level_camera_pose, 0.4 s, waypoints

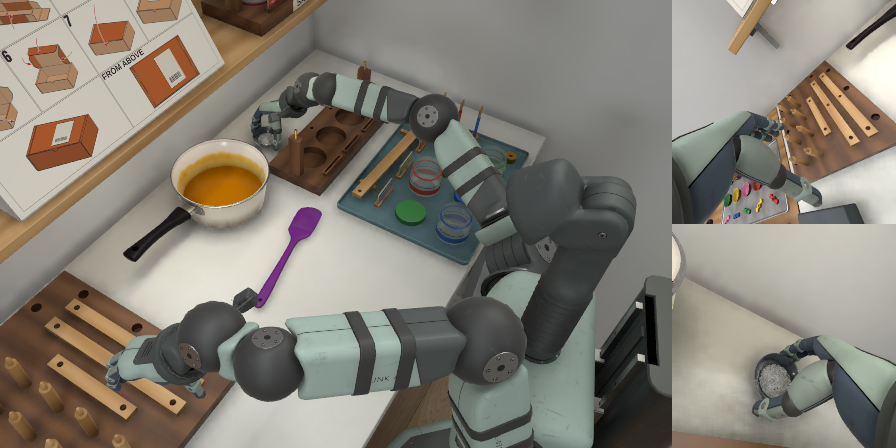R -130 955 1089, -19 97 -16, -63 1 78, 64, tips 13 1 105, 20 78 106, 5 77 105, -9 34 55. L -194 720 359, 0 100 0, 96 0 -28, 81, tips 13 10 103, 18 -89 104, 3 -89 105, -11 -90 102. Base. Camera 971, 3 76 65, 100 -3 0
R468739522481597484437501578064t500500500i500500500m500500500r500500500 L452680340500600500596500472081t500500500i500500500m500500500r500500500 B500500500

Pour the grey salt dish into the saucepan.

R468739522481597484437501578050t500508500i500494500m500492500
